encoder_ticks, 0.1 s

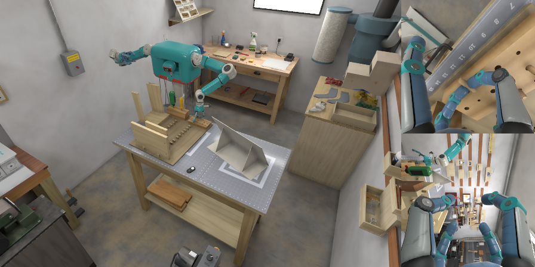R joints 25 61 -1 121 143 -56 -3, 351 -192 1409, 0 100 0, 71 0 71, 56, tips 0 -34 123, 35 0 123, 0 35 123, -35 0 123. L joints 42 91 -78 125 67 -55 -40, 296 421 1002, 5 0 -100, 4 100 0, 3, tips 0 8 110, 80 0 120, 0 -9 110, -87 0 116. Torso joints 652. Base. Camera 1657 1228 2123, -67 -39 -63, -50 86 0
2334,2747,2042,3427,3678,1409,2013,56,0,-34,123,35,0,123,0,35,123,-35,0,123,2522,3084,1162,3471,2815,1428,1588,3,0,8,110,80,0,120,0,-9,110,-87,0,116,652,0,0,2048

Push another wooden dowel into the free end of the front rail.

2334,2747,2042,3426,3678,1409,2013,56,0,-34,123,35,0,123,0,34,123,-34,0,123,2517,3084,1162,3472,2804,1433,1593,0,0,5,108,80,0,120,0,-4,107,-87,0,116,652,0,0,2048
